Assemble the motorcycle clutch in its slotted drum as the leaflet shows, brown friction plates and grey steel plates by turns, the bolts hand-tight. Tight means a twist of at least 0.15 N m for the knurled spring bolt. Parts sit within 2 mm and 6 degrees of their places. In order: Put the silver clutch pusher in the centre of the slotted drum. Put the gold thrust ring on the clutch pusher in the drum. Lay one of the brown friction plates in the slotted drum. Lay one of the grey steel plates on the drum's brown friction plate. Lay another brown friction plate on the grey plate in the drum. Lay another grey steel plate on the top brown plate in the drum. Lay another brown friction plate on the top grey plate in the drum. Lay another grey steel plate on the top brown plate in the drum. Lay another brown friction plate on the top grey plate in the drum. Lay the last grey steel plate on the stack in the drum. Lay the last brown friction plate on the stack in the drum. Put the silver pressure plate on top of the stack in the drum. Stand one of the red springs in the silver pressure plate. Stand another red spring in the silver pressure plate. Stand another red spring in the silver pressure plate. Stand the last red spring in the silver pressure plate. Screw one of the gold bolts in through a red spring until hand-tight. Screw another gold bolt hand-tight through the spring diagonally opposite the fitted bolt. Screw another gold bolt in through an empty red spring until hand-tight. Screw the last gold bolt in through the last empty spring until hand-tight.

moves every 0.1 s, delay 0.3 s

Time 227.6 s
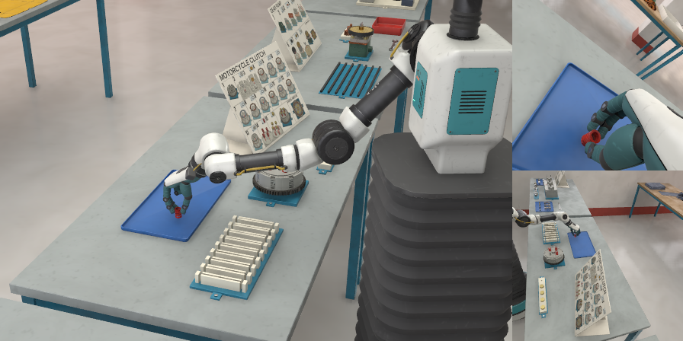C527 R446745674500600500407500537011t515535624i524562625m506560625r490542556l478542551e548688663

R525462519
R523467518500500500500
R518475514
R513482510
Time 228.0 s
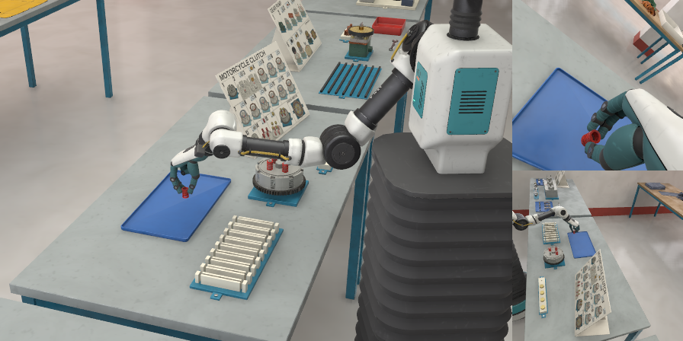C527 R452730679500600500406500533011t515535624i524562625m506560625r490543556l478542551e553692665

R507489504
hold
hold
hold
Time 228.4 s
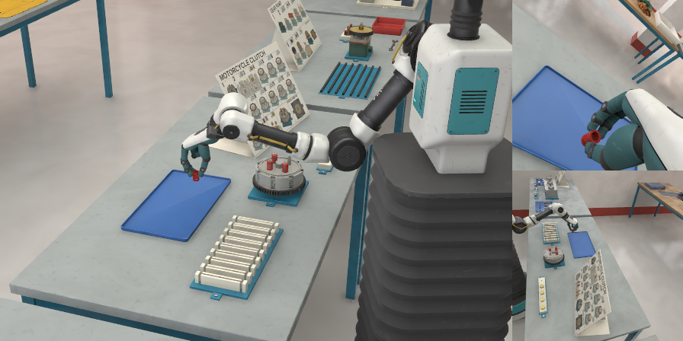C527 R458722685500600499406500534011t515535624i524562625m506560625r490543556l478542551e557696668

B496499498
B484498492
B469496485
B456493479
B448492475
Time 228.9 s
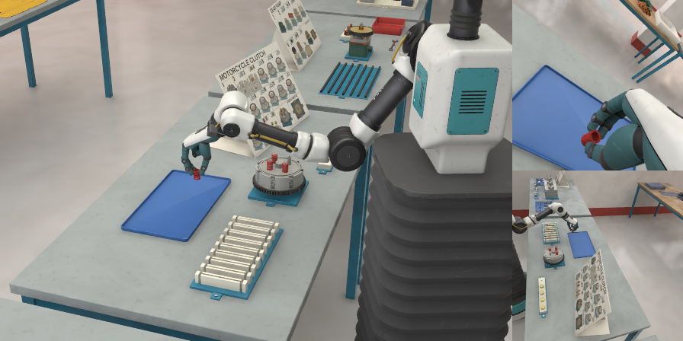C527 R459722685501600500406501534011t515535624i524562625m506560625r490543556l478542551e558696669

Ri499493497 B447493474
B454494478
B467495484
B484497492
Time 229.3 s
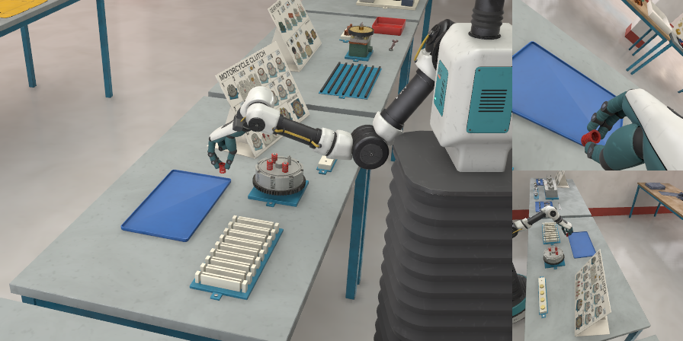C527 R480721697500600499408500539011t515535624i524562625m506560625r490543556l478542551e578696675

hold
hold
hold
hold
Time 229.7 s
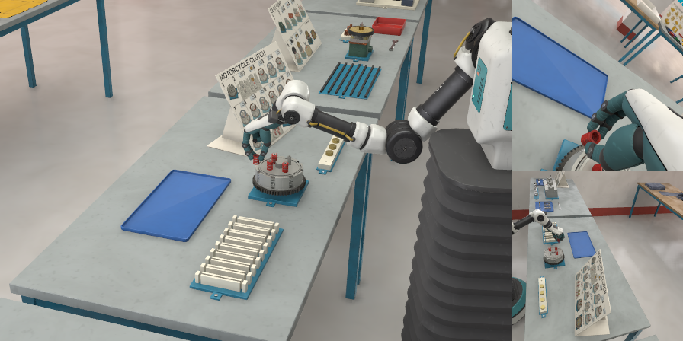C527 R500720706500600499410500544010t515535625i524561625m506560625r490543556l478542551e594695679

hold
hold
hold
hold
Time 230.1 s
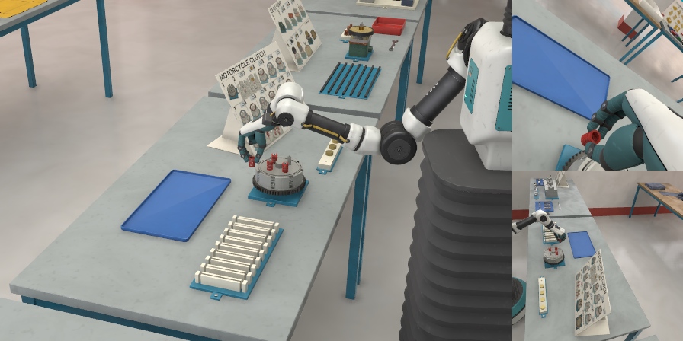C527 R496722706501600499410501544010t515535625i524561625m506560625r490543556l478542551e594696679

hold
hold
R504487500500499500500
R508475503500498501500
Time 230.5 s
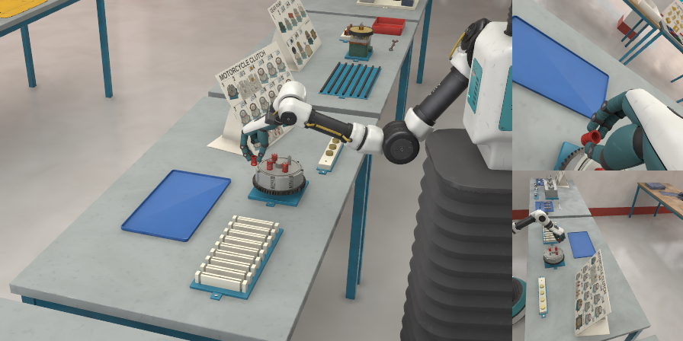C527 R498721706500600499410500544011t515535625i524561625m506560625r490543556l478542551e594696679

R515468508500497502500
R523470512499497502500
R532476518499497501500
R538484523499498501500
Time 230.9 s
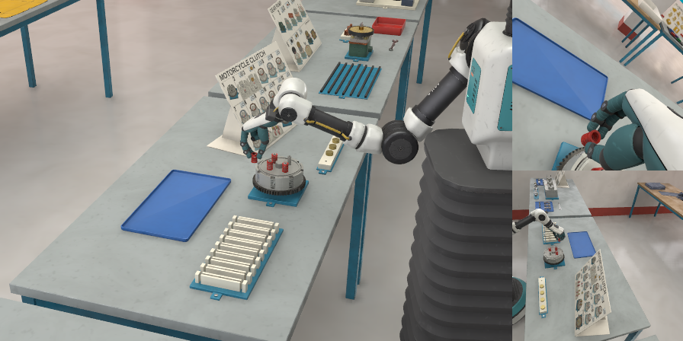C527 R498717707500600500410500543011t515535625i524561625m506560625r490543556l478542551e594696680

R540497525500498500500
R538508524501499499500
R532519520501499498500
R524524515501499498500
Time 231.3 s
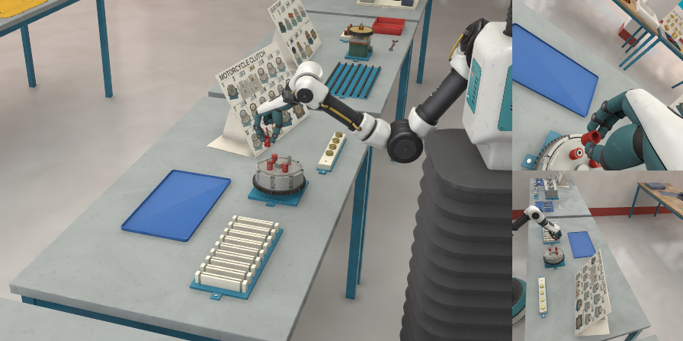C527 R509708714498600498408498540010t515535625i524561625m506560625r490543556l478542551e601699689

R515524509
R507520503
R502511500
hold
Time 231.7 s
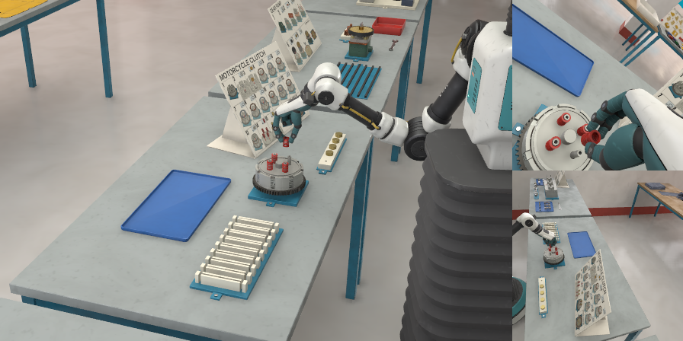C527 R522715722499600500407499538011t515535625i524561625m506560625r490543556l478542551e615703701

hold
R501499499
hold
R501501500
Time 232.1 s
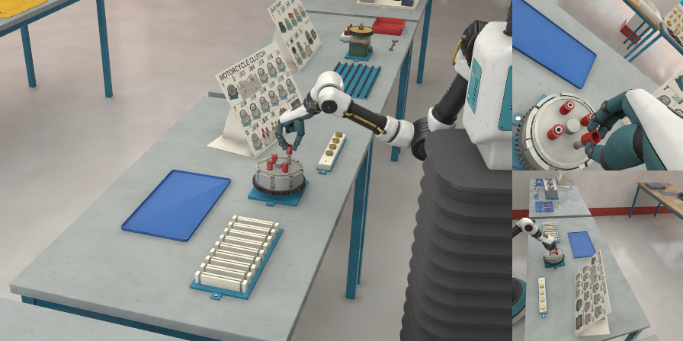C527 R524720723500600500407500538011t515535625i524561625m506560625r490543556l478542551e619704702

R502504501
R502507502
R502507501
R501507499
R500509498
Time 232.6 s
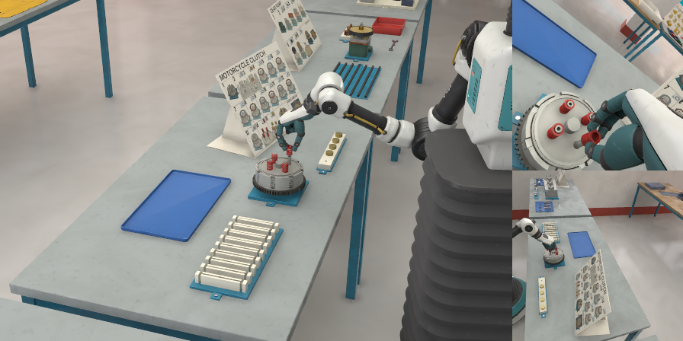C527 R524721724500600500407500538011t515535625i524561625m506560625r490543556l478542551e619704702

R500511499
R500512499
R500509499
hold
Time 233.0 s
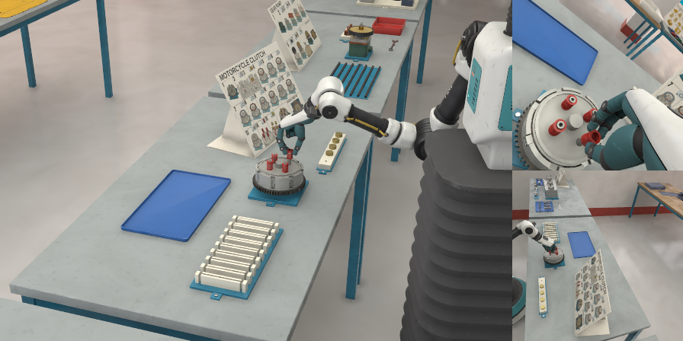C527 R524725724500600500407500538010t515535625i524561625m506560625r490543556l478542551e621704702

R501500499
hold
hold
Rt501509497i498495499m500496499
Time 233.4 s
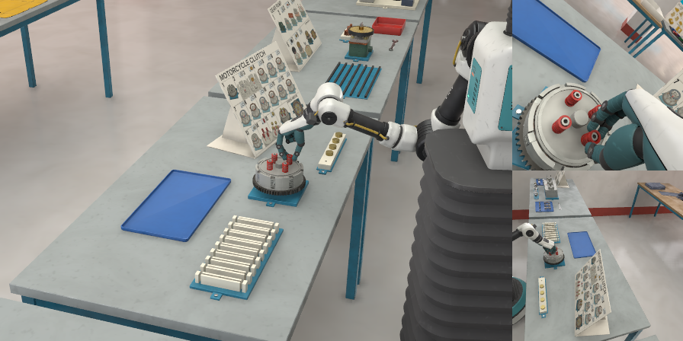C527 R524729724500600500407500538010t515535625i524561625m506560625r490543556l478542551e622705701

Rt500503499i499498499m500499499
Rt500499500i500501500m500501500
Rt500497500i501503500m500503500
Rt500495500i501505500m500505500
Rt500481499i501517500m500516499r500500503l500498504
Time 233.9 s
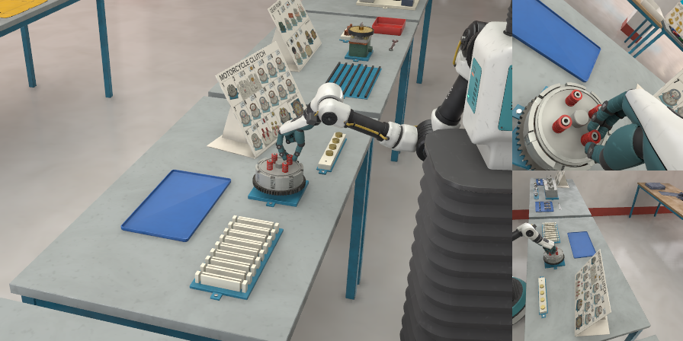C527 R524729724500600500407500538011t515534624i524562625m506560625r490543556l478542551e622705701

Rt500484500i500514501m500515500r500499504l500499503
Rt500489500i499508500m500511500r500498507l501498506
Rm500503500r500499504
Ri499499500r500500504l500500503
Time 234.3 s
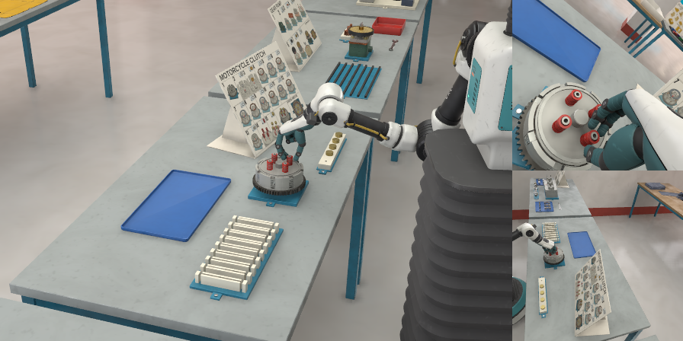C527 R524729724500600500407500538025t515528625i525568625m506566625r490543556l478541551e622705701

R500496499r500500502l500500502
R500487499500499500500r500500502l500500502
R500477499500498500500r500500502l501499502
R501476500500493499500r500500502
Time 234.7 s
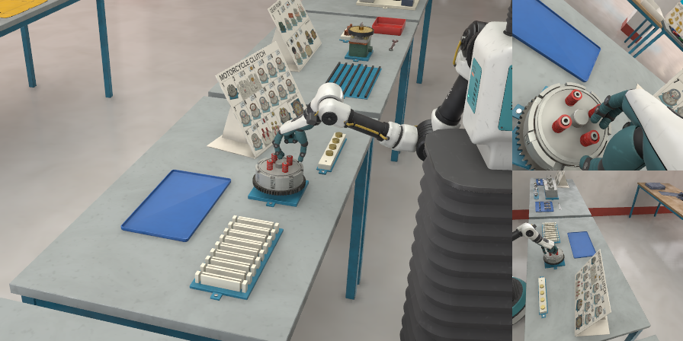C527 R524729724500600500407500538045t515517625i524577625m506577625r490541563l479540557e622705701

R503480503499489499500r500499501
R508484511497483497500
R513486519494479495500
R519491528491477492500
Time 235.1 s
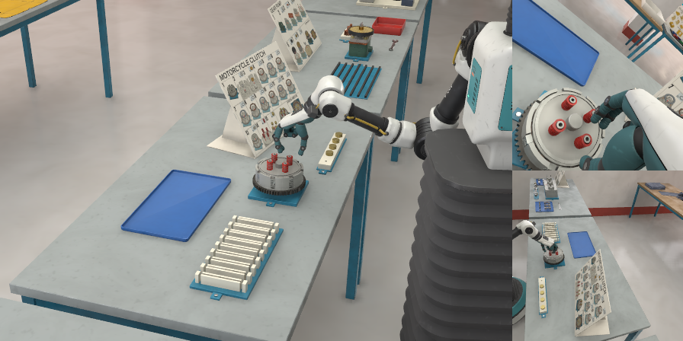C527 R524723724500600500406500534045t515517625i524577626m506577625r490541565l479539559e621704704

R524497535488477489500
R530503542488478488500
R534506547488479490500
R537510549492480496500
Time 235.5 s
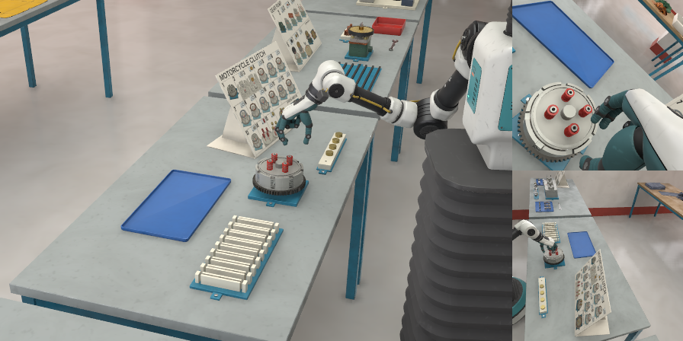C527 R529718731507600494401508509045t515517625i524577626m506577625r490540566l479539560e625694725

R537514549497481503500
R538519547503481510500
R537522544507482516500
R532523538508482517500
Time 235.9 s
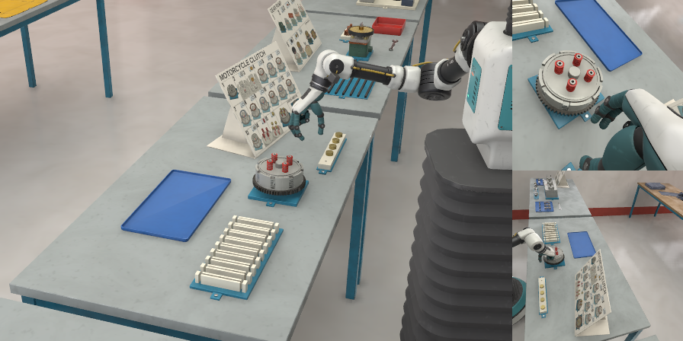C527 R542721749523596485405520478045t515517625i524577626m506577625r490540566l479539560e632675746

R525522530507482514500
R515519518504484510500
R508514508502486505500
R502508501501491502500
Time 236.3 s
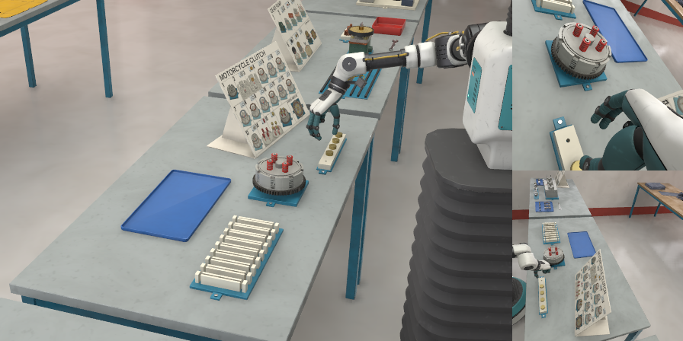C527 R555730767509600496411506455045t515517625i524577626m506577625r490540566l479539560e643656757

hold
hold
hold
R500506499t500505500i500495500m500496500
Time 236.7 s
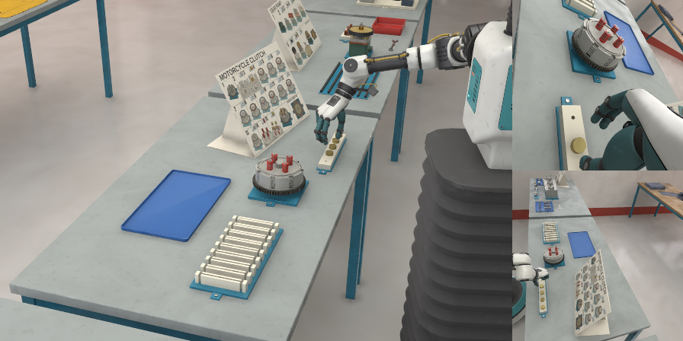C527 R559737772499600500421500439045t515517625i524577626m506577625r490540566l479539560e643659756

R499515500499500499500
R499521500t500505500i500495500m500496500
R499520499t500505500i500494500m500496500
R500516498t500504500i500495500m500496500
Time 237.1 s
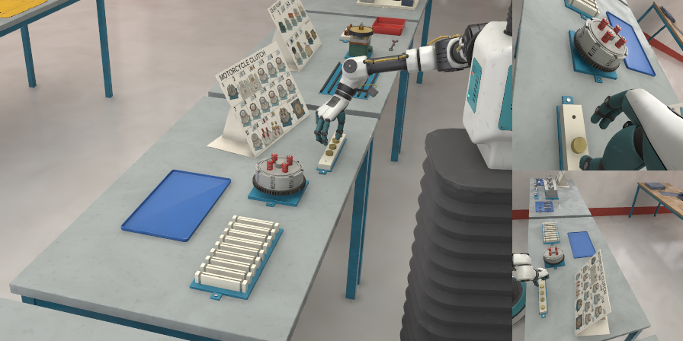C527 R559738773500600500421500439044t515517625i524576626m506576625r490540566l479539560e642661755

R500513498t500505500i500494500m500496500
R500507499t500505500i500494500m500496501
Rt500505500i500494500m500496501
Rt500505500i500494500m500495500
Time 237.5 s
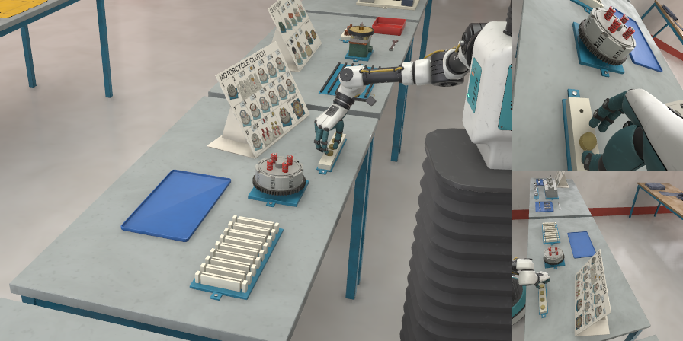C527 R559746773501600499421500439031t515524625i524568626m506571625r490540566l479539560e639670750

Rt500505500i500498500m500494500
Rt500500499i500499499m500494499
Rt500500499m500495500
Rt500507498i499495499m500498499
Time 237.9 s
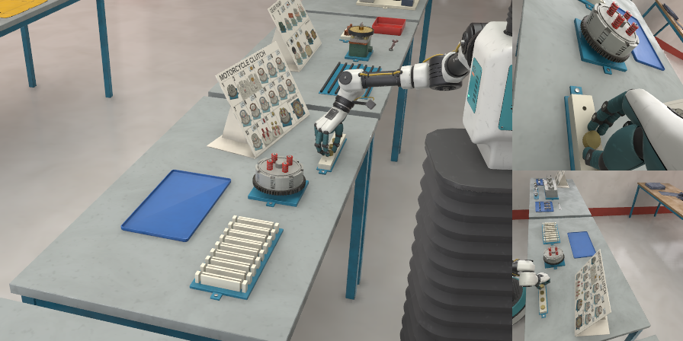C527 R558748773500600499421500439021t515528625i524563626m506566626r490540566l479539560e638672749

Rt501516496i499492498m500497498r500500498l500501498
Rt502523494i498490498m500494497r500500497l501500497
Ri498489496m500492496
Rr500500497l501500497
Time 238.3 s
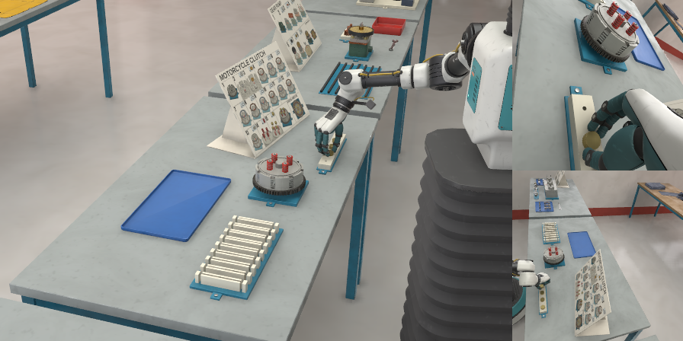C527 R558748773500600499421500439020t515527624i524562625m506561626r490540566l479539560e638672749

R500492498i498488496r500500497
R500481499l500500498
R497471496502498500500r500500497l500500498
R492465489503496499500
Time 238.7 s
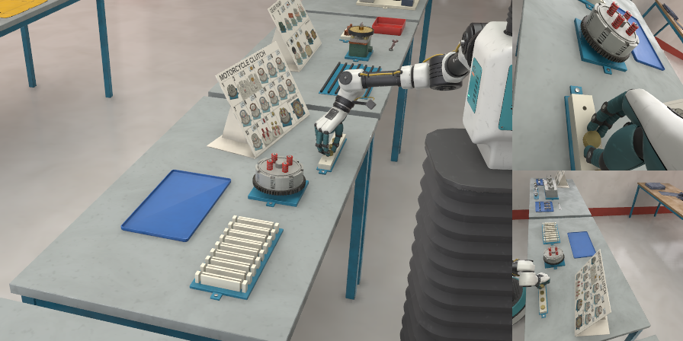C527 R559748773500600499421500439017t515530625i524561626m507562625r490540563l479539556e638672749

R484463479505496497500r500501497l500501498
R474461468508498495500
R466462459510500494500
R461464454511501494500r499501499l500501499
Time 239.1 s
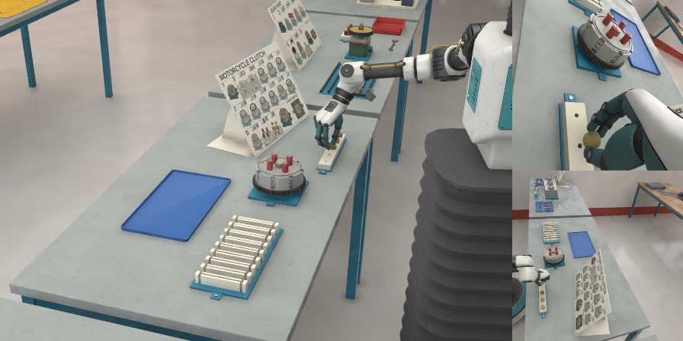C527 R557739771501600501423502437017t515530625i524561626m507562625r490540559l479539554e641665753

R458467452511501495500
R457471451509500496500
R456476450505496497500t503520493r500501499l500501499
R456483449500492499500
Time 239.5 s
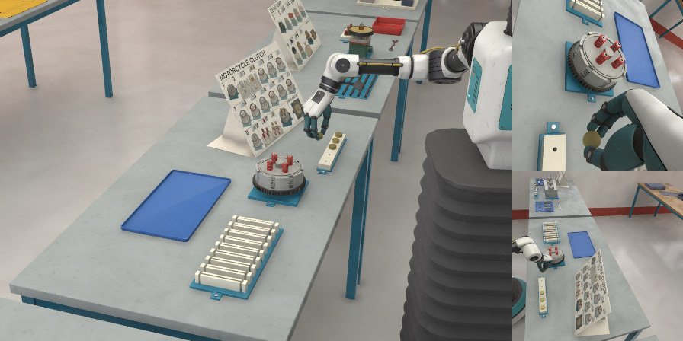C527 R546725758508599514424515436017t515530625i524561626m507562625r490541557l479540552e636670750

R457491450495487501500
R457499450489482504500
R461505455486478505500
R467509463485477505500
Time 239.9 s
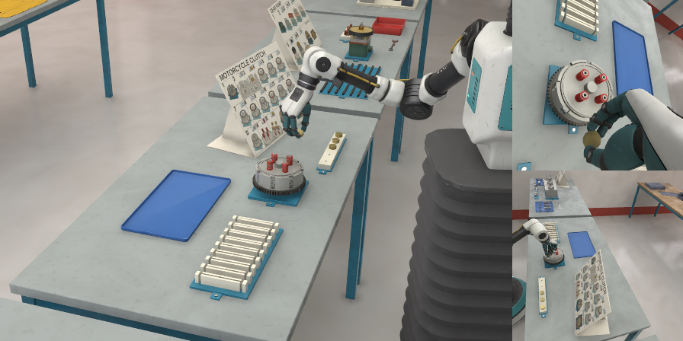C527 R529716739511597521428522435017t515530624i524561626m507562625r490542556l478542551e613687729

R477509473489479503500
R487508483493483502500
R495505491497489502500
hold
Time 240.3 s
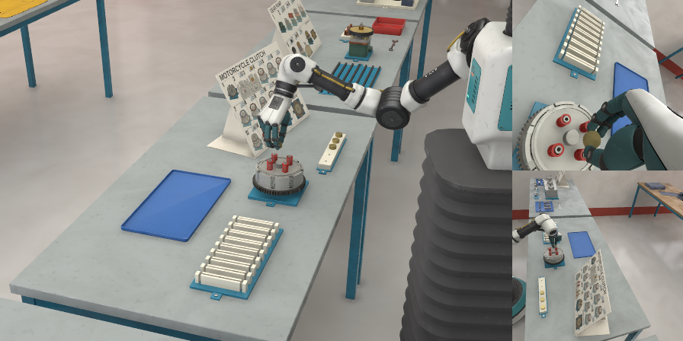C527 R513718721502600506447507415017t515530624i524562626m507562625r490542556l478542551e595686715

hold
hold
hold
R500501499t504520494r500501499
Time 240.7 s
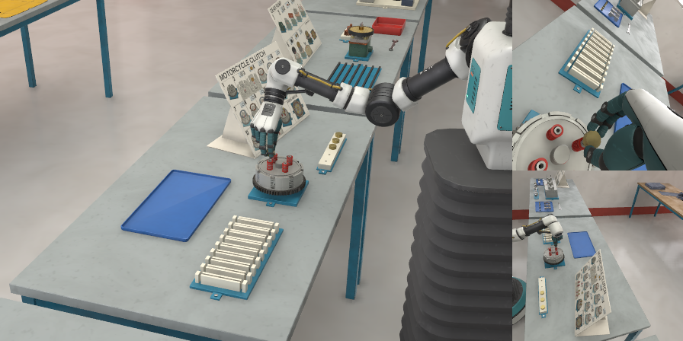C527 R509721716500600500463500407017t515530624i524562626m507562625r490542556l478542551e589682712

R500503499
R500503499
R501502499
R501502499
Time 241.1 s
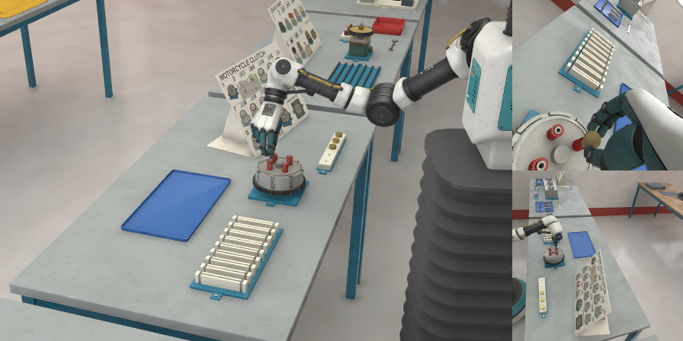C527 R509721716500600500462500407017t515530624i524562626m507562625r490542556l478542551e589682712

R501502499
hold
hold
hold
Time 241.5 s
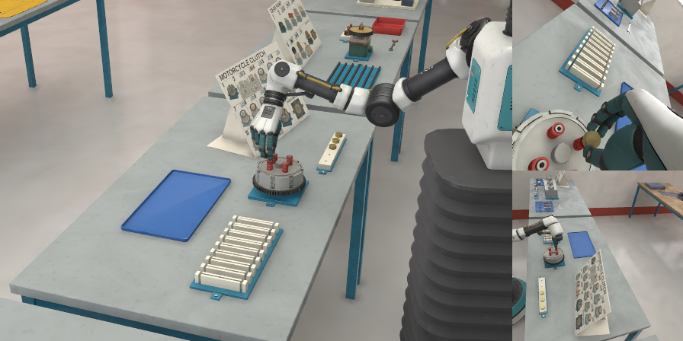C527 R509723716500600500462500407017t516530625i524562626m507562625r490543556l478542551e588682712

R501499499
R501500499
R501501499
R501501499500501500500
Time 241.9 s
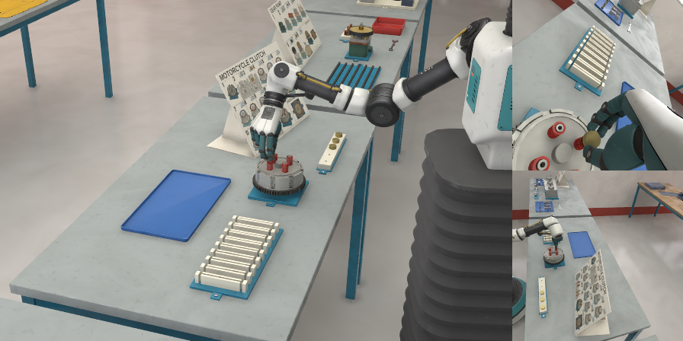C527 R509724716500600500462500407017t516530625i524562626m507562625r490543556l478542551e588682712

R501500499500505500500
R502500499500512500500
R502500499501529500500
R501500499501546500500
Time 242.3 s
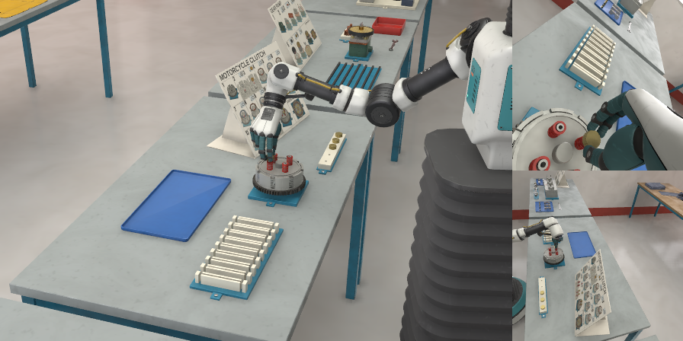C527 R509725716500600500461500408017t516530625i524562626m507562625r490543556l478542551e588682712

R502500499500557500500
R502500499500559500500
R502500499500560500500
R501500499500560501500
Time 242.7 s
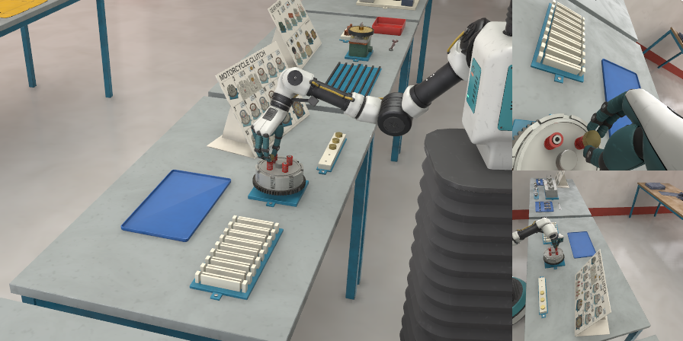C527 R509725717500600501426501433017t515530624i524562626m507562625r490543556l478542551e597689712

R501500499501560501500
R502500499501562500500
R502500499501563499500
R501500499501564499500
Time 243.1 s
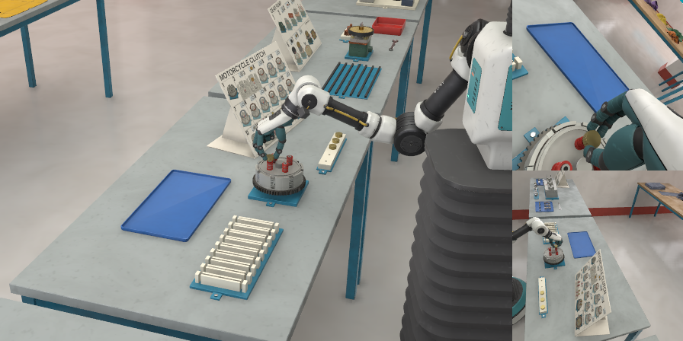C527 R509725717500600499400500507017t515530625i524562626m507562625r490543556l478542551e606699701

R501500498501565499500
R501500498501566499500
R501500498501565499500
R501500498501564499500
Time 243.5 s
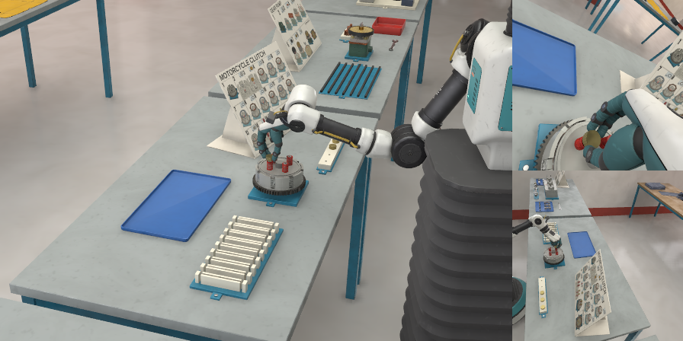C527 R509725717500600499439501579017t515530625i524562626m507562625r490543556l478542551e601700682

R501500498501560499500
R501499499501549499500
R501500499500539499500
R501500499500533500500
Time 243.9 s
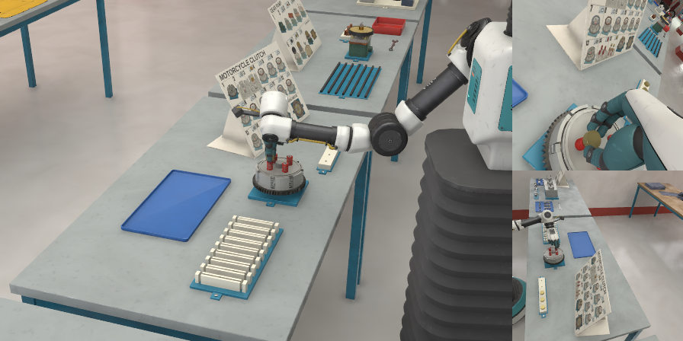C527 R509725716499600499520501598017t515530624i524561626m507562625r490543556l478542551e585688676

R501499499500530500500
R502499499500520500500
hold
hold
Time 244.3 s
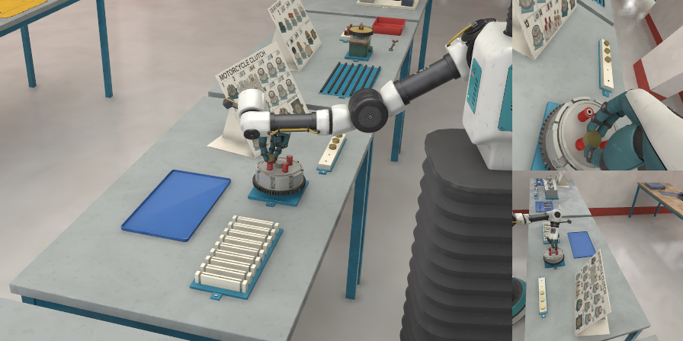C527 R509725716499600500566500575016t514530624i524561626m507562625r490543556l478542551e571673679

R502499499500501500500
hold
hold
hold
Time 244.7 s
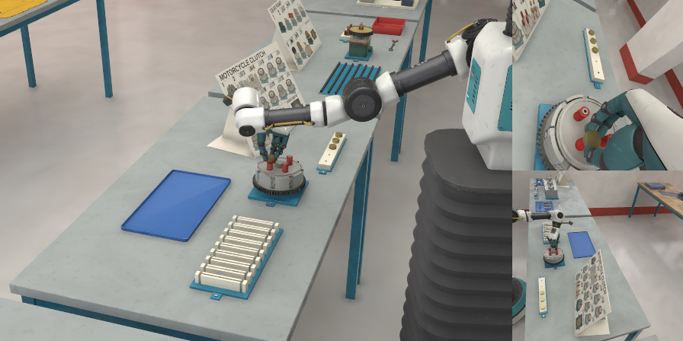C527 R509725716500600501575500566017t515530624i524561626m507562625r490543556l478542551e567665680

R501500499499499500500t502510497i499494498m499496498
R501500499499496500500t501500500i500499500m500499500
R501499499500488500500t500498500i500502500m500502500
R501499499500478500500t500496500i500504500m501504500
R501499499500467500500i500504500m500504500
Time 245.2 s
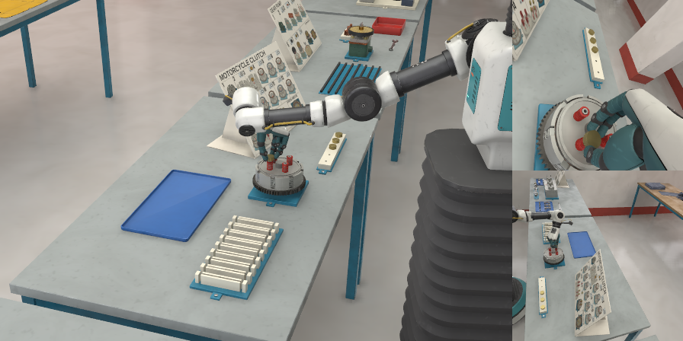C527 R509725716500600500575500566017t515530624i524562626m506562625r490543556l478542551e567665680

R501498499500458500500t500497500m500503500
R501498499501451500500t500499500i500503500m500501500r500500501l500500501
R501498498501444500500r500499504l501498503
R501499498501440500500t500501500i499501499r500497505l501497504
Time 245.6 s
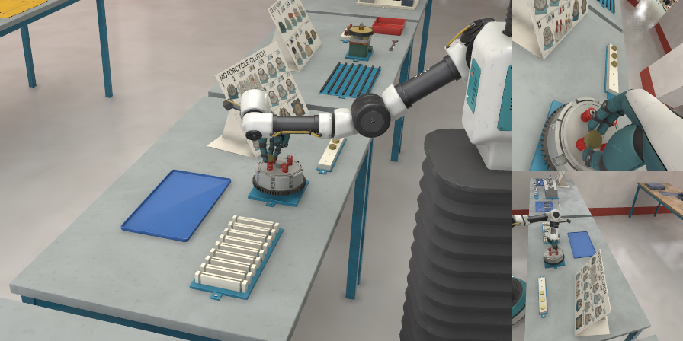C527 R509725716500600499549501587025t515526625i524566626m507566625r490543556l478542551e573676678

R501498499500439500500r500498506l500499503
R501498499500438500500r500499503l500499502
R501498499500437501500r500500502l500500502
R501499499500438501500r500500502
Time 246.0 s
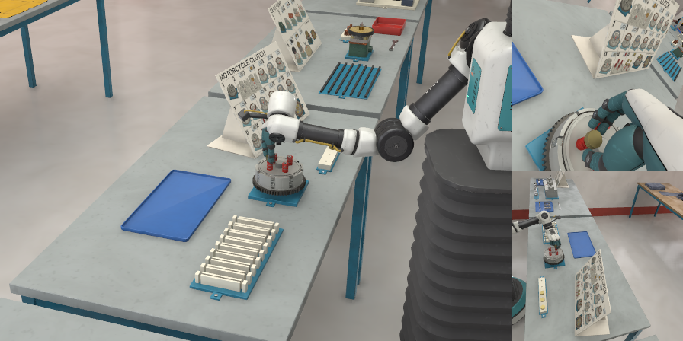C527 R509725716500600500476501597027t515525625i524568625m507567625r490541560l479540554e590692676

R501498499500438501500l500500502
R500498498500440501500r500500502
R501498498499440500500i500499500r500500502l500500502
R501498498499440500500r500500502
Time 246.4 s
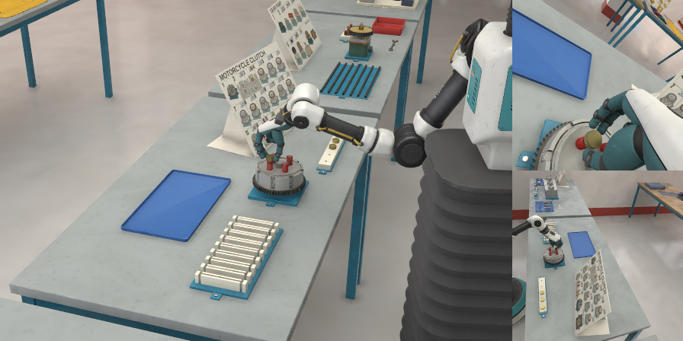C527 R509725716501600500412500547026t515526625i523568625m507567625r490540563l478539556e603701685

R501498499499440500500l501500502
R501498499499440500500
R501497500498441499500
R501497500498442499500
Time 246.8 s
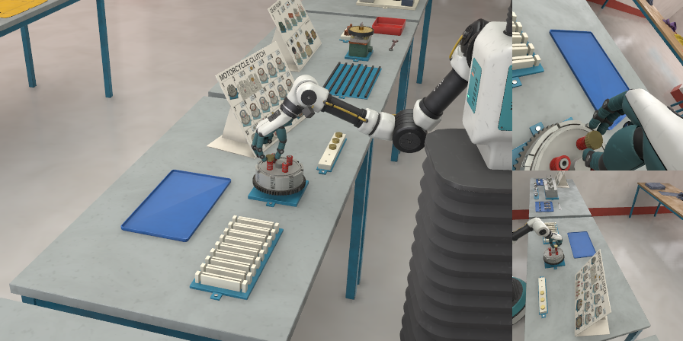C527 R509725716500600502405500469026t515526625i523567625m507567625r490540565l478539558e606698703

R501496499498448499500
R501497498499455500500
R502497499500461500500
R503497499500473500500
